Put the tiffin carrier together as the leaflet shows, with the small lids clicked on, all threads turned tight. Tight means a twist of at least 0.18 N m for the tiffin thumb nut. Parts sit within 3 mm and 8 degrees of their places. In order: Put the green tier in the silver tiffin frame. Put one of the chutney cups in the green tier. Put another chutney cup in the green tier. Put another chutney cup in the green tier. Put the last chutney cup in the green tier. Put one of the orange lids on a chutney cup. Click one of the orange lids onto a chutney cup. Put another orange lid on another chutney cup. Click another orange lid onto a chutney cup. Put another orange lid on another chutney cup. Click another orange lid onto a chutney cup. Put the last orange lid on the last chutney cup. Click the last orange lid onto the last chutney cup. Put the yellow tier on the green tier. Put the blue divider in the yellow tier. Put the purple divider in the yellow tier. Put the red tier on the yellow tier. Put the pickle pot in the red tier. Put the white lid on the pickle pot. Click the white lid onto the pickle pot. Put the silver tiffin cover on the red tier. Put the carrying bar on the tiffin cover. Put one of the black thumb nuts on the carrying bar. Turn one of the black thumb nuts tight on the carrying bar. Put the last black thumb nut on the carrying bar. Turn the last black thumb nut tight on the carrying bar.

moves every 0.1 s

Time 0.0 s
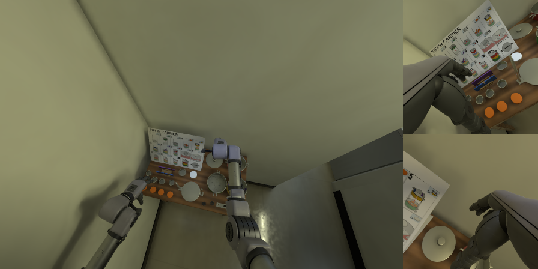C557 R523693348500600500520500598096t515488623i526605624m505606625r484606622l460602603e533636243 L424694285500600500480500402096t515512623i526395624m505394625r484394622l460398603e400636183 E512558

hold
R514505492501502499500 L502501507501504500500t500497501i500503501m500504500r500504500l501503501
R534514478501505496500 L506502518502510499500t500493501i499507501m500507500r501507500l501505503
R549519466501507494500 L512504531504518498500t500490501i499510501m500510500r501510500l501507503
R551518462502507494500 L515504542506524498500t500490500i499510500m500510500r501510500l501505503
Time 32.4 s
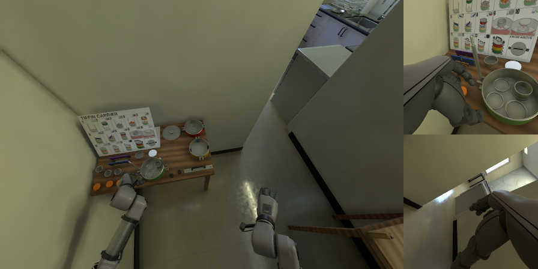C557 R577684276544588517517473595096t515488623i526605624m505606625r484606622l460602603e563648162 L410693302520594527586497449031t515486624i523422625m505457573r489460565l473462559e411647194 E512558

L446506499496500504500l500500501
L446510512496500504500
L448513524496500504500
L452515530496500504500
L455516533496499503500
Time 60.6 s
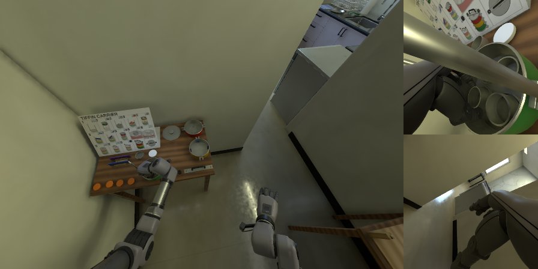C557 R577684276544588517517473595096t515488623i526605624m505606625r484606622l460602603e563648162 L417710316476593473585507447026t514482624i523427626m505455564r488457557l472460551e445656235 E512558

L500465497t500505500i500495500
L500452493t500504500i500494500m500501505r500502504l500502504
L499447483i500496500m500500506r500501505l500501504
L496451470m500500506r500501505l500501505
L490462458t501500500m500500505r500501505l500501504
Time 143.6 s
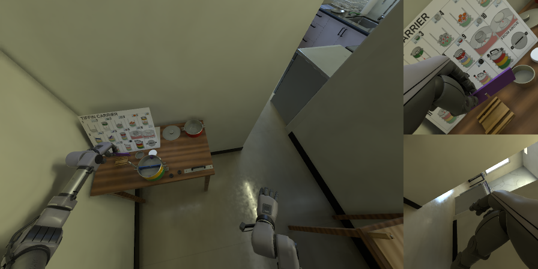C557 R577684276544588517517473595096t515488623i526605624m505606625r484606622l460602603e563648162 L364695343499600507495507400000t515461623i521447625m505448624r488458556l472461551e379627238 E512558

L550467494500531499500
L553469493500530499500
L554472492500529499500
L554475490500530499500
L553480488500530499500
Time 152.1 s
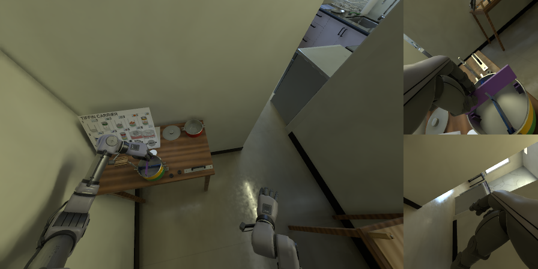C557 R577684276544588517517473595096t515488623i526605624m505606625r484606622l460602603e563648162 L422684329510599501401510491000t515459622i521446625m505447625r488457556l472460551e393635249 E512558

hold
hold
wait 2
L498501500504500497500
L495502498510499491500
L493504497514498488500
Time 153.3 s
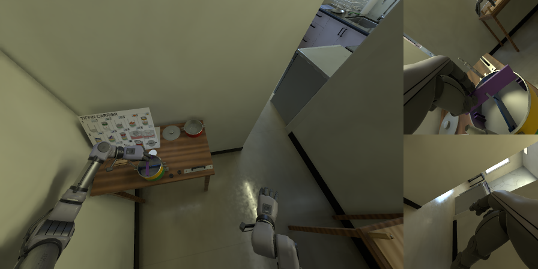C557 R577684276544588517517473595096t515488623i526605624m505606625r484606622l460602603e563648162 L420686329523596516403525492000t515459622i521446625m505447625r488457556l472460551e385632243 E512558

L500504498
L501504498
L500504499498500500500
L500505501496501499500
L500505503495502499500
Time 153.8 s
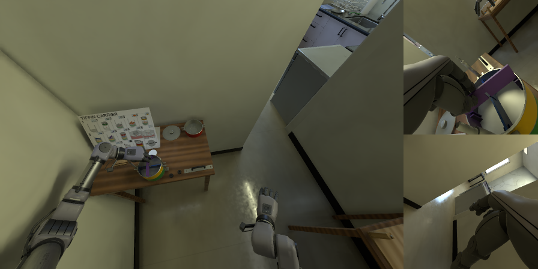C557 R577684276544588517517473595096t515488623i526605624m505606625r484606622l460602603e563648162 L420688329524596513404525492000t515459622i521446625m505447625r488457556l472460551e387633244 E512558

L501504503495501500500
L501504502496501500500
L500505501
L499506501
L500500500
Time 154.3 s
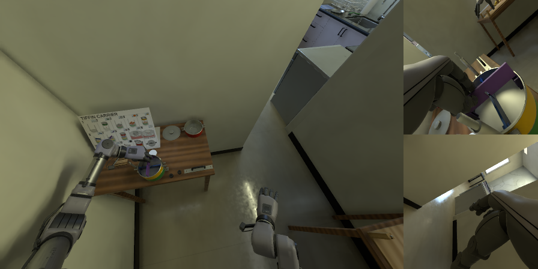C557 R577684276544588517517473595096t515488623i526605624m505606625r484606622l460602603e563648162 L421690329525597508404525492000t515459622i521446625m505447625r488457556l472460551e391635248 E512558

L500499499
hold
hold
hold
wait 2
L500500499
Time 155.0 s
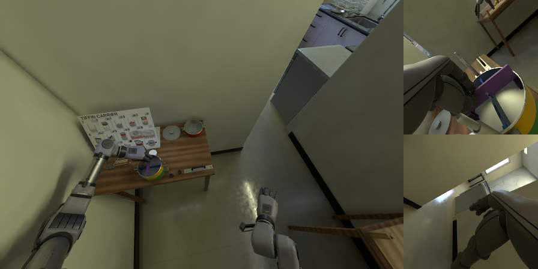C557 R577684276544588517517473595096t515488623i526605624m505606625r484606622l460602603e563648162 L421690329524597508404525492000t515459622i521446625m505447625r488457556l472460551e391634248 E512558

L500500498500500501500
hold
L500500500
L500501502
L500501503
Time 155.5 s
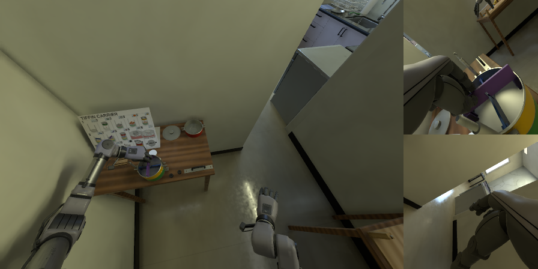C557 R577684276544588517517473595096t515488623i526605624m505606625r484606622l460602603e563648162 L421690329524597508403524492000t515459622i521446625m505447625r488457556l472460551e391635248 E512558

hold
hold
L500500499
L500500498
hold
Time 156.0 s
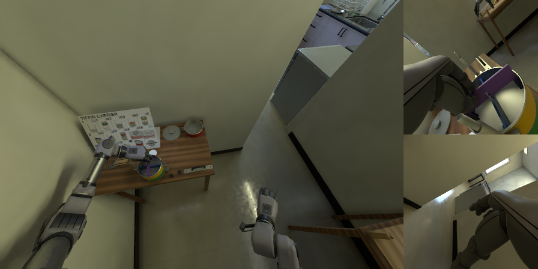C557 R577684276544588517517473595096t515488623i526605624m505606625r484606622l460602603e563648162 L421690329524597508403524492000t515459622i521446625m505447625r488457556l472460551e391635248 E512558

hold
hold
L500501500
L500503500
L500504500
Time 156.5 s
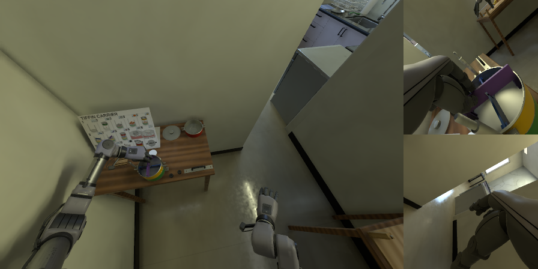C557 R577684276544588517517473595096t515488623i526605624m505606625r484606622l460602603e563648162 L421691329524597508403524492000t515459622i521446625m505447625r488457556l472460551e391635248 E512558

L500500500
hold
hold
hold
hold
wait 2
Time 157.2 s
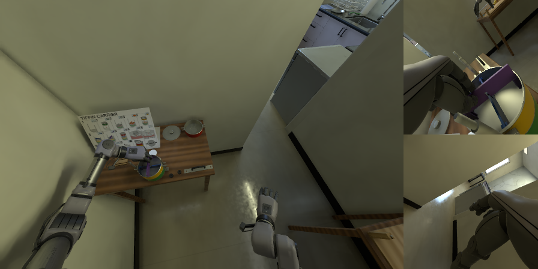C557 R577684276544588517517473595096t515488623i526605624m505606625r484606622l460602603e563648162 L421690329524597508403524492000t515459622i521446625m505447625r488457556l472460551e391635248 E512558

L502501501t503476488m500513493
L503501501499499500500
L504501500
L505501500
L505501500
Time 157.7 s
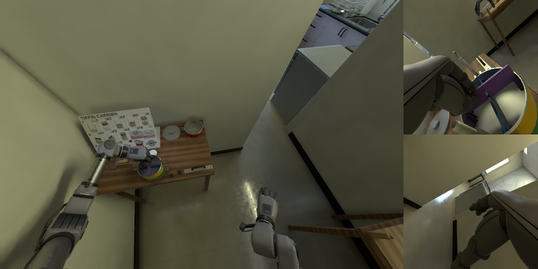C557 R577684276544588517517473595096t515488623i526605624m505606625r484606622l460602603e563648162 L422691329523597507403524491000t515459622i521446625m505447625r488457556l472460551e392635248 E512558

L504501501
L503501500
L502501500
L500502500
L497504500
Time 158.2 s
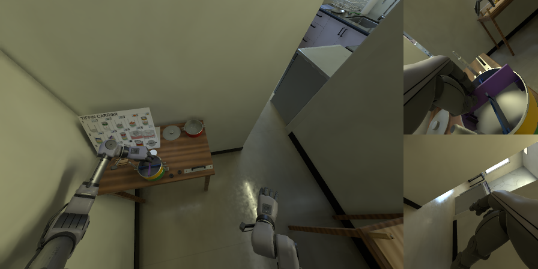C557 R577684276544588517517473595096t515488623i526605624m505606625r484606622l460602603e563648162 L423691329523597507403524491000t515459622i521446625m505446625r488457556l472460551e393636248 E512558

L497505500
L497505500
hold
hold
hold
L499501499501500499500
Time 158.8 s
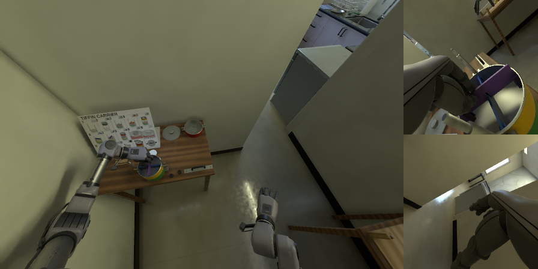C557 R577684276544588517517473595096t515488623i526605624m505606625r484606622l460602603e563648162 L422693329524597507403524491000t515459622i521446625m505446625r488457556l472460551e393636249 E512558

L498503499503498497500
L498505499504497495500
L500505499
L502503500501499499500
L501502501
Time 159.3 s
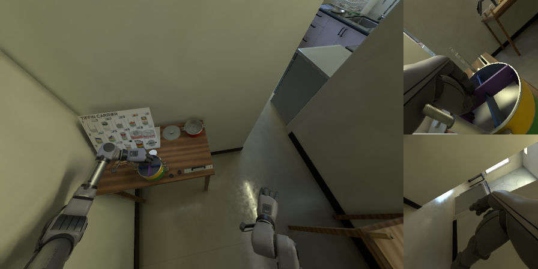C557 R577684276544588517517473595096t515488623i526605624m505606625r484606622l460602603e563648162 L422695329528595512405529489000t515459622i521446625m505446625r488457556l472460551e392636247 E512558

L498501501
L500501500
L502501500
L502502500
L500502500
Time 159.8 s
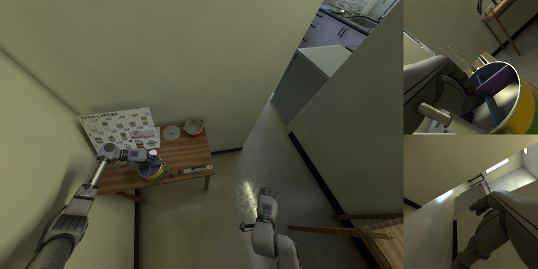C557 R577684276544588517517473595096t515488623i526605624m505606625r484606622l460602603e563648162 L422696329528595512405529489000t515459622i521446625m505446625r488457556l472460551e392636247 E512558

L500504500
L500505500
L500506500
L500507499
L501508499
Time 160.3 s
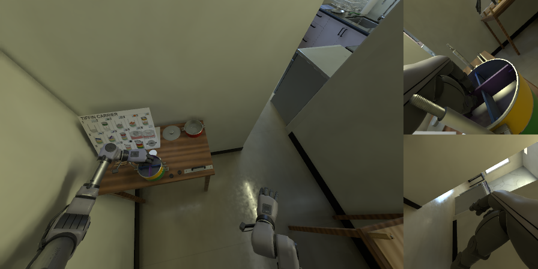C557 R577684276544588517517473595096t515488623i526605624m505606625r484606622l460602603e563648162 L421697330527595512405529489000t515459622i521446625m505446625r488457556l472460551e393637248 E512558

L501499499
hold
hold
hold
hold
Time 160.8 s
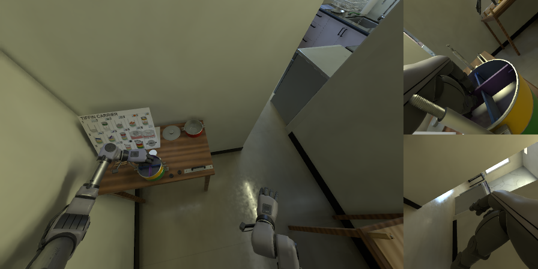C557 R577684276544588517517473595096t515488623i526605624m505606625r484606622l460602603e563648162 L421697329528595512405529489000t515459622i521446625m505446625r488457556l472460551e393637248 E512558

hold
L502500498501500500500
L503500497502500500500
L504501499
L504501501
L503502502
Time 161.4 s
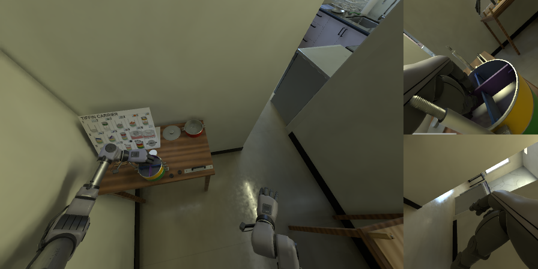C557 R577684276544588517517473595096t515488623i526605624m505606625r484606622l460602603e563648162 L422697329528595513405529490000t515459622i521446625m505447625r488457556l472460551e393637247 E512558

L501502502
L497501501t505476489i499515494
L495500499
L495500497
L498500497
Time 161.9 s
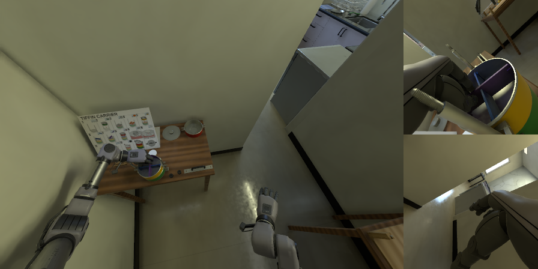C557 R577684276544588517517473595096t515488623i526605624m505606625r484606622l460602603e563648162 L421697329528595514405529490000t515459622i521446626m505446626r488457556l472460551e392636247 E512558

L501501499
L502501501
L503500501
L502500500
hold
L501500500500499500500
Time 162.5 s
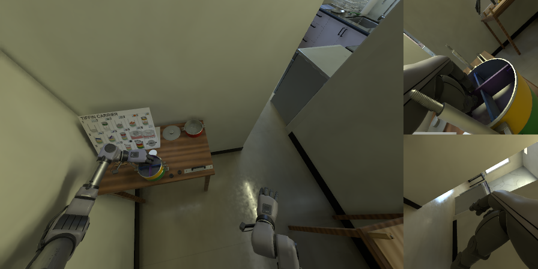C557 R577684276544588517517473595096t515488623i526605624m505606625r484606622l460602603e563648162 L421697329528595513405529490000t515459622i521446626m505446625r488457556l472460551e393637247 E512558

hold
L501501500
L501503500
L501506500
L501507499
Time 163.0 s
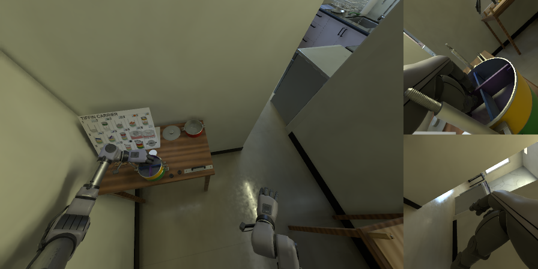C557 R577684276544588517517473595096t515488623i526605624m505606625r484606622l460602603e563648162 L421698329528595513405529490000t515459622i521446626m505446625r488457556l472460551e393637247 E512558

L500499500
hold
hold
hold
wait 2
L502500498
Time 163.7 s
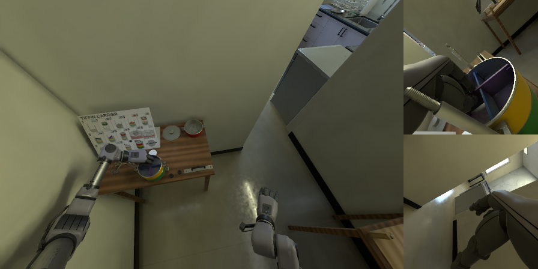C557 R577684276544588517517473595096t515488623i526605624m505606625r484606622l460602603e563648162 L421698329528595513405530489000t515459622i521446626m505446625r488457556l472460551e393637247 E512558

L504500498
L505501499500500500500
L506501501
L503501503
L500501503
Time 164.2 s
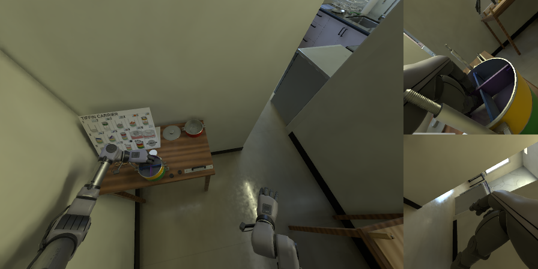C557 R577684276544588517517473595096t515488623i526605624m505606625r484606622l460602603e563648162 L422698329528595513405529490000t515460623i521447626m505447625r488457556l472460551e394637247 E512558

L497501502
L494500500
L494500498
L496501497
L500501498
